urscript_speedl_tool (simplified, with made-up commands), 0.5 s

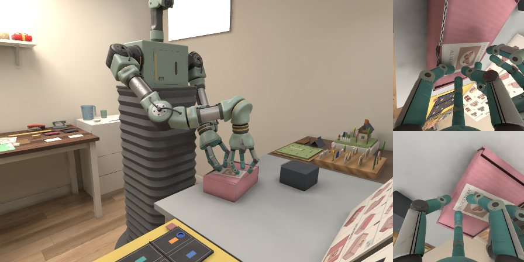R 183 343 843, 12 99 5, -80 7 60, 35, tips 0 -25 147, 23 13 147, -22 13 147. L 99 343 868, 39 79 -48, 92 -31 23, 16, tips 0 15 146, 16 -8 148, -13 -8 147. Base. Camera 1236, 0 22 97, 100 -1 0

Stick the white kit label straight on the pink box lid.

right: speedl(in_tool([-0.007, -0.011, 0.016, 0.00, 0.00, 0.00]), a=5)
right: rq_move(193)
right: set_thumb([0.000, 0.000, 0.000])
right: set_index([0.000, 0.000, 0.000])
right: set_middle([0.000, 0.000, 0.000])
left: speedl(in_tool([0.002, -0.003, 0.014, 0.00, 0.00, 0.00]), a=5)
left: rq_move(229)
left: set_thumb([0.000, 0.000, 0.000])
left: set_index([-0.004, 0.001, -0.001])
left: set_middle([0.000, 0.000, 0.000])
set_base([0.000, 0.000, 0.000])
